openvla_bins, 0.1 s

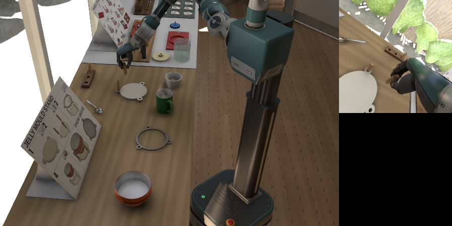R -224 -237 1975, -2 78 63, -98 -12 12, 6, tips 15 35 124, 24 60 126, 6 52 125, -10 42 56, -22 42 51. Base. Camera 1168, 2 -78 -63

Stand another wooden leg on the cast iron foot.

146 131 127 128 128 128 0 128 128 128 128 128 128 128 128 128 128 128 128 128 128 128 128 128 128
